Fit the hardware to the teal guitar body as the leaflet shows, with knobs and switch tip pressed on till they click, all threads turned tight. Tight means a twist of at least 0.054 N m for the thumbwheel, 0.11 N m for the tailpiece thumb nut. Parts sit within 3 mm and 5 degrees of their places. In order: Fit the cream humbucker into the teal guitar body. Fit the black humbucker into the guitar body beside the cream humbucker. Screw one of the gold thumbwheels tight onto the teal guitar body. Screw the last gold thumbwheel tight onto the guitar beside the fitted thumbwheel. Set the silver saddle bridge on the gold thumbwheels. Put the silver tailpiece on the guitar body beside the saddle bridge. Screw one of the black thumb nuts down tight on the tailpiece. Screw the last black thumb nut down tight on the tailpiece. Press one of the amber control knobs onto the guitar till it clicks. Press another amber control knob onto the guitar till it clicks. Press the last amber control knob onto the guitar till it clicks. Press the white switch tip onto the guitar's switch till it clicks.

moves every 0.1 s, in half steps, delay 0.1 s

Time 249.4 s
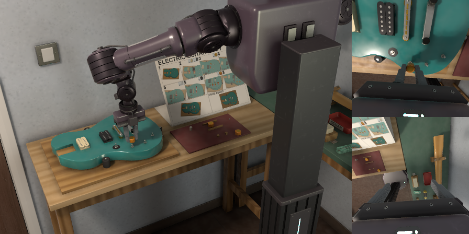C531 R622658667500600500593500537110e677569620 L449733594500600500589500545024e446625530

L501506499
L500508497
L500510497
L501510499
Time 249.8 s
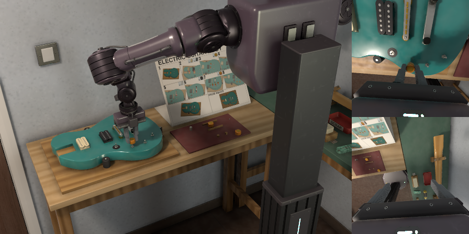C531 R622658667500600500593500537110e677569620 L449735594500600500589500545024e446626530

L501508499
L501508499
L501510499
L503510497
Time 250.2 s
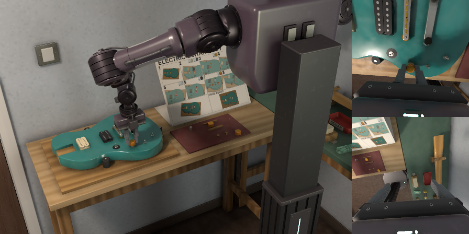C531 R622658667500600500593500537110e677569620 L449738594500600500589500545024e446627531

L503508497
L503510497
L503510497
L503514497
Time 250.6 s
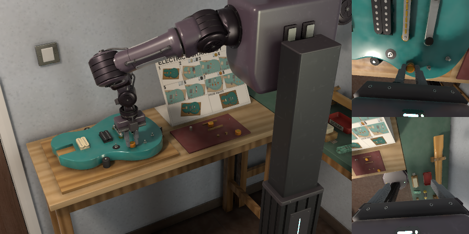C531 R622658667500600500593500537110e677569620 L449739594500600500589500545024e447628531

L503518497
L503522497
L499500499500500500500
L501498499
